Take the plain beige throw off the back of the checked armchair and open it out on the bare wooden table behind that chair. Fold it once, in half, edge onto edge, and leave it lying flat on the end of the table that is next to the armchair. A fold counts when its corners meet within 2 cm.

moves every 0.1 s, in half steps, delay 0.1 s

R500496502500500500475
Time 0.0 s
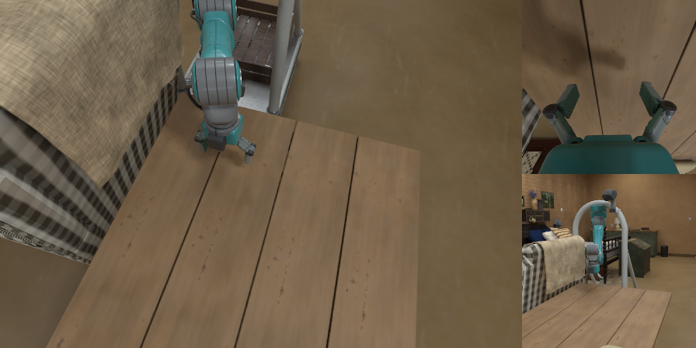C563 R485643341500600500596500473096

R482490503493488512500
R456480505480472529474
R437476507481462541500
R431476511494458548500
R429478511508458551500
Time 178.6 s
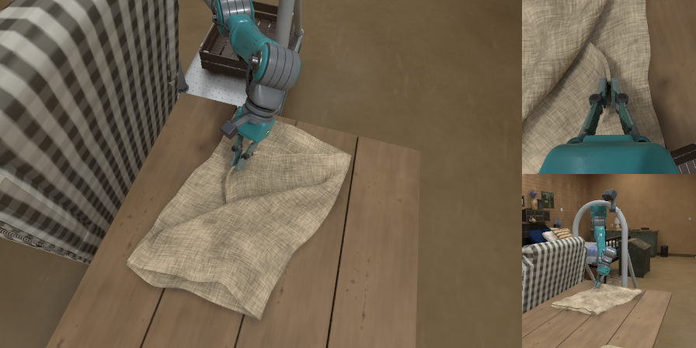C563 R491642336469586461420499560006

R490468559500520500500
R489470563500522500500
R491476566496522500500
R495486568494522500500
R499494568490522499500
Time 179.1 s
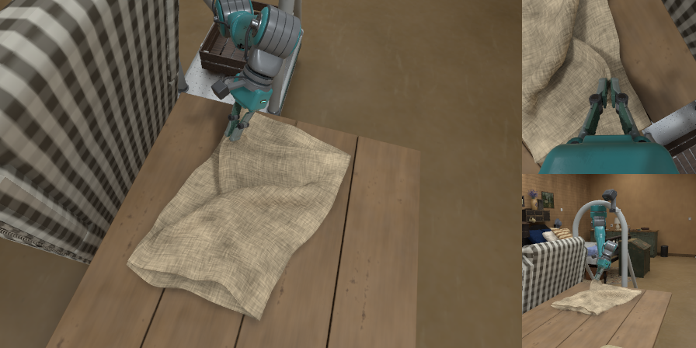C563 R489634352464586464432502574005

R501500568486520499500
R501508566486520497500
R503512562488518497500
R504518556490516497500
R506524551492514495500
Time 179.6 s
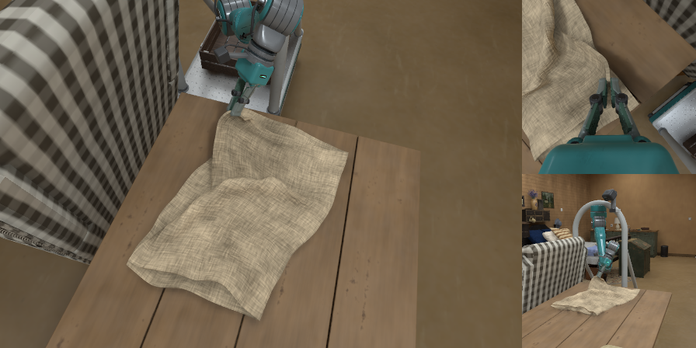C563 R489635370459583462447513584005

R505526540496512496500
R504526528498510496500
R505526512502506498500
R504524502506504498500
R502514498
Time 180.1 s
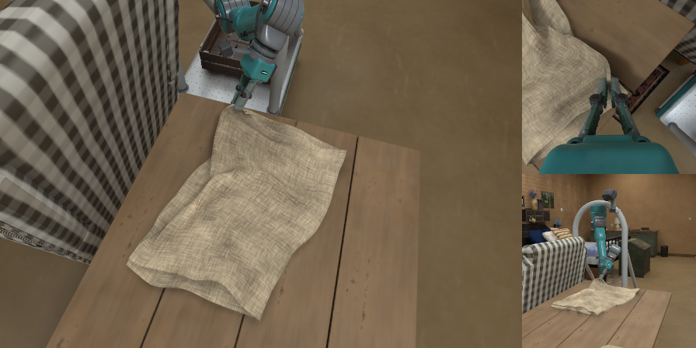C563 R490642378458583462456518588005

hold
hold
hold
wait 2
R507500511500500502500
R517504519498500506500
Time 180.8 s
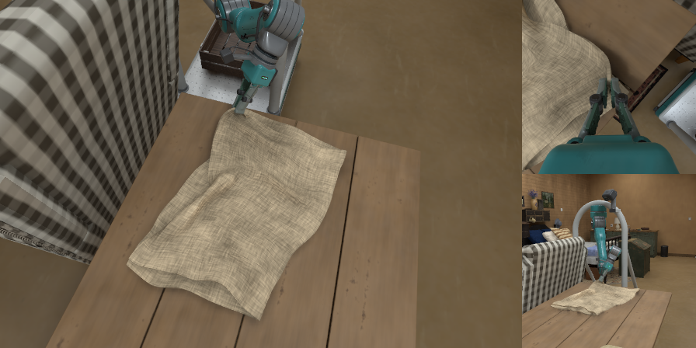C563 R491645378458584465457516589005

R518510521498500506500
R515512519500500504504
R507514515
R501514510500502502519
R499510510
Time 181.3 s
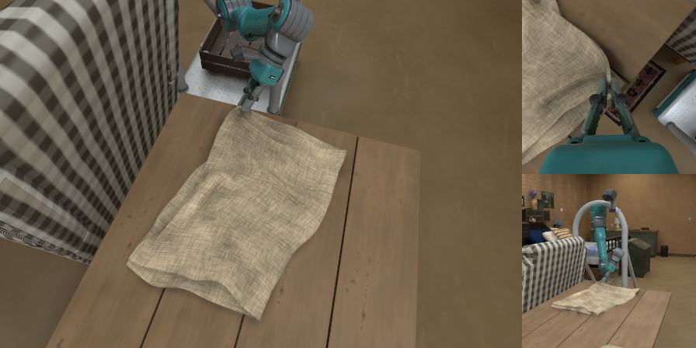C563 R495648382455582464457515589005

R497502512500500500530
R493498514
R491500515500500500515
R489500517
R489500519
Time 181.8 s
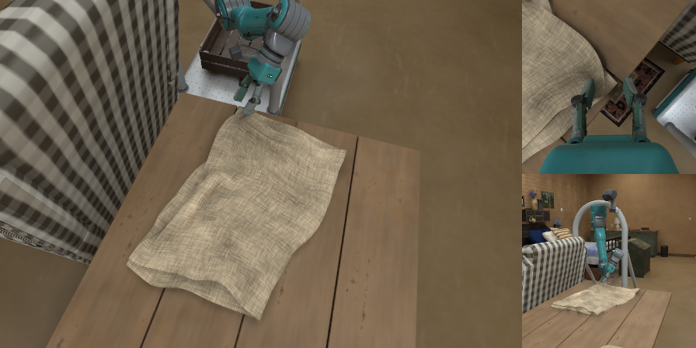C563 R493650385454581465457515589048

R488498521
R488498523
R488492523498500500500
R491482519496498500506
R498468504496498500500
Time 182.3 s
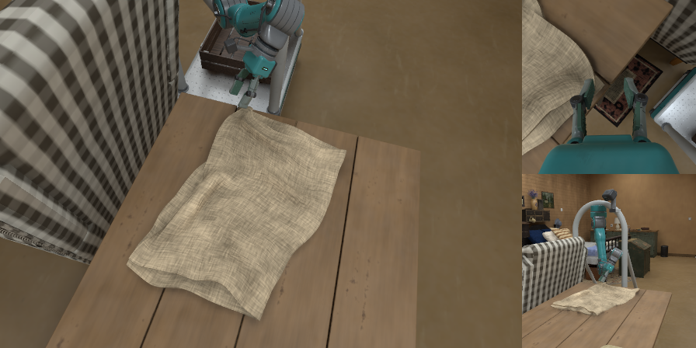C563 R490649391454581464457515589050

R507456486494496502520
R514450475494496502500
R514452471494498502500
R509470481
hold
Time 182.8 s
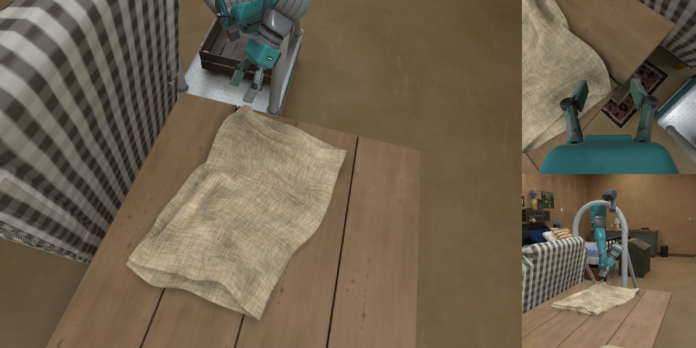C563 R493638386455579458454520587070

hold
hold
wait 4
R517494461506476502496
R536492422512452505500
R541498409514444507500
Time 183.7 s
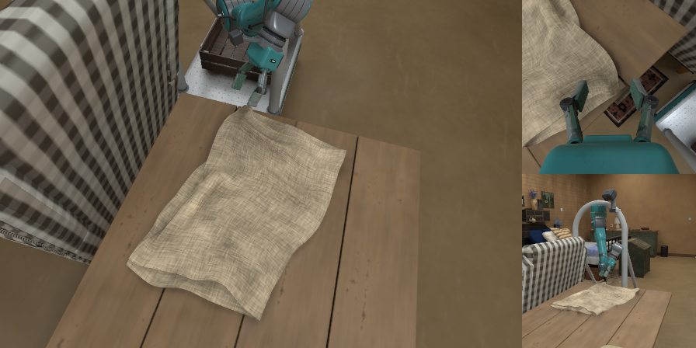C563 R495638380459579455444516581070

R541506411516444507500
R539514413516446507500
R536522420516450507500
R524530448510466505500
R512534477504484500500
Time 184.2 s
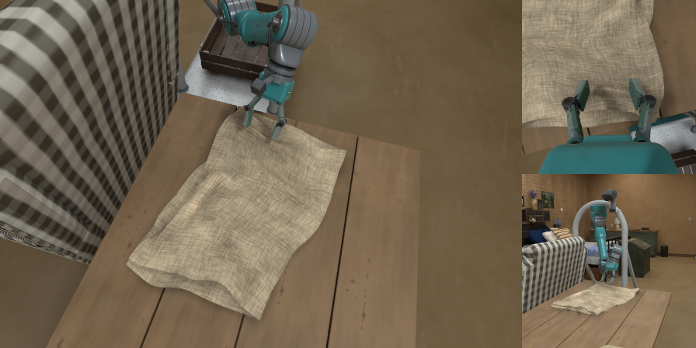C563 R505642356475584452412501547066

R504538494500494500500
R502536502
R503526512
R504514522
R506506531
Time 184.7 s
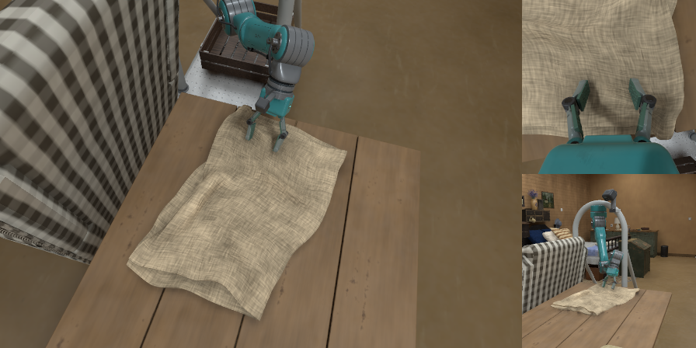C563 R507651356477585452410500543066

R507502537
R507502539
R505500536
R506488533502500500500
R504474530
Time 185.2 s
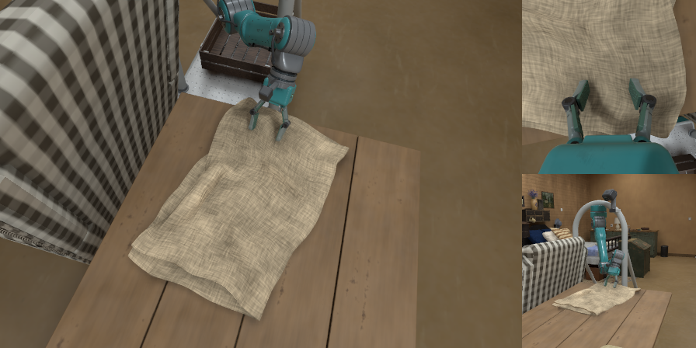C563 R509651365477584452410500543066

R496458524500502500500
R486452521498504500500
R466460526496510502500
R447474532496518504500
R437480535494522506500
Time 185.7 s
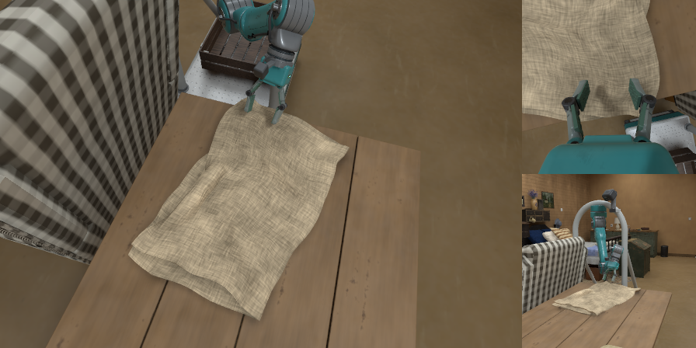C563 R504642372474583451412500548066

R441482534494520506500
R464488521496512502500
R487494509
R498496504500502502500
hold
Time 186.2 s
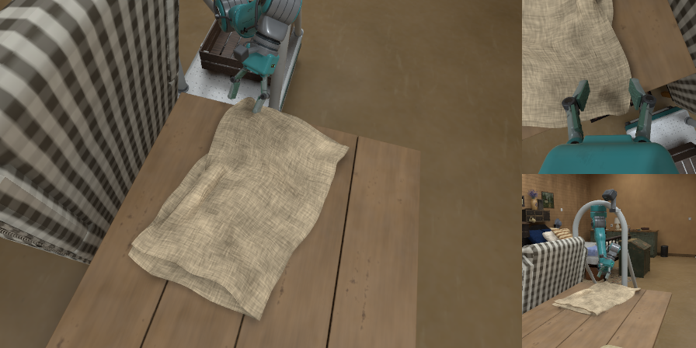C563 R494639377467581452418501558066

hold
R483488461494498500524
R468476421488496501500
R461474409486494503500
R461474409486494503500
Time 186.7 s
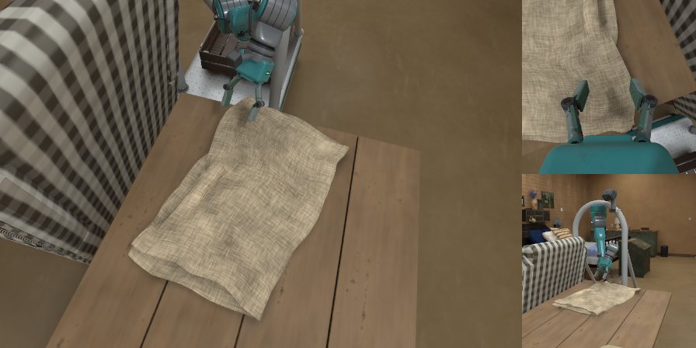C563 R490636366466578447417502556073

R461476407486494503500
R461478407488494503500
R461482407490492503500
R461484407490492503500
R461488407490492505500
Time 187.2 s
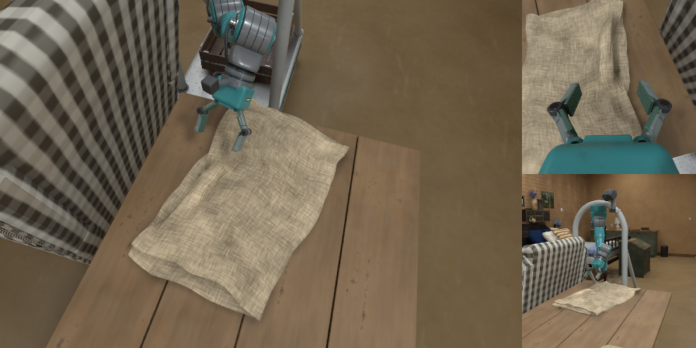C563 R479632340467571438414505551090

R463490407492492505500
R461494407494492504500
R459496407496492504500
R461498407498492504500
R463500407498492506500
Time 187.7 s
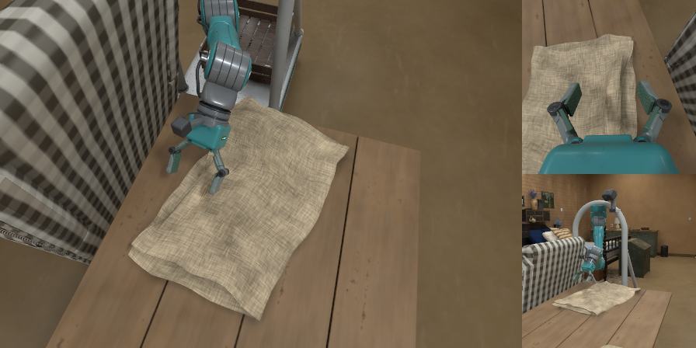C563 R468631314469567433411504545090

R461504409500492504500
R464506415504492502500
R478502448502494502500
hold
hold
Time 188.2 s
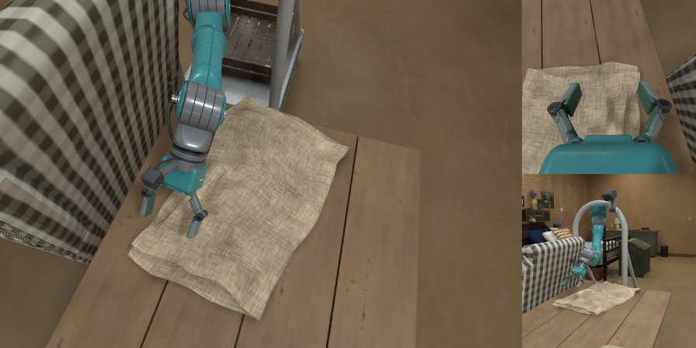C563 R460633294470567432408500540090

hold
R474510498502500502487
R448524496506500504474
R438528495506500504500
R444528496506500504464
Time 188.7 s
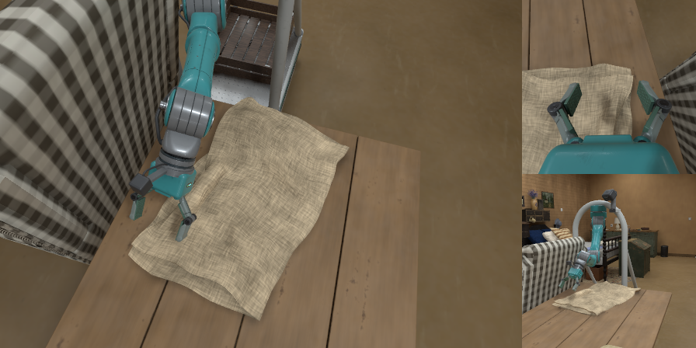C563 R453636293469568434408497540090

R450532498506500504500
R458534499504500504500
R476540500
R492544501500500502500
R500536502
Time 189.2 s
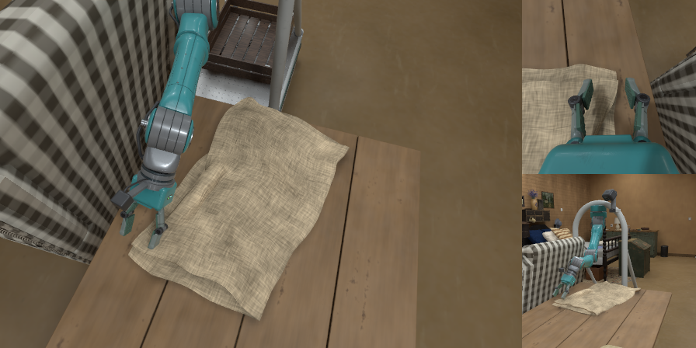C563 R443646292467569436409493540054

R500520502
R500508502
hold
hold
R500502504502500500491
hold
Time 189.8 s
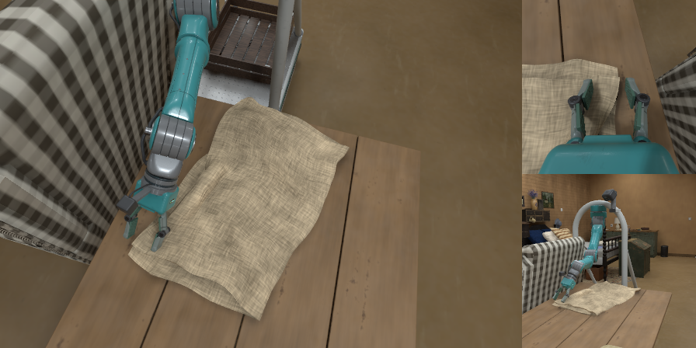C563 R442651292467569436408492540054

R502502502
hold
hold
hold
R498502504500500500490
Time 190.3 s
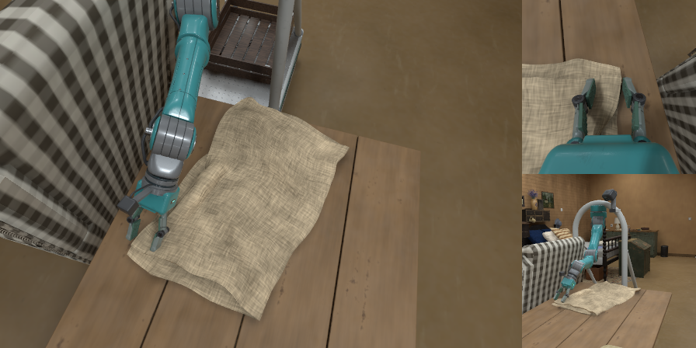C563 R443651292467569436408493539045

R502502504500500500490
R504502502502500502490
R508500501
R512500501502500500490
R512498501500500500490
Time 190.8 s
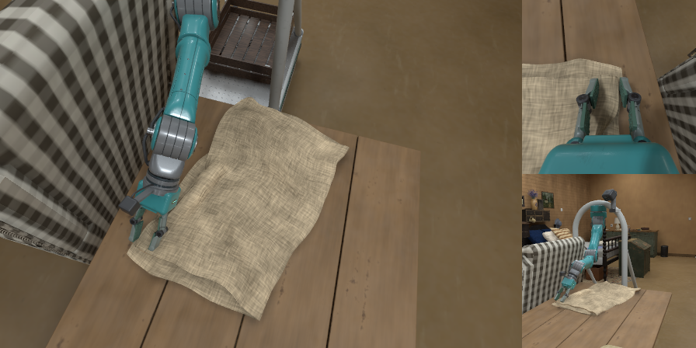C563 R444651292467569436408492539035

R510498501
R508498501500500500490
R508496501502500500490
R510496501502500500490
R510496499500500500490
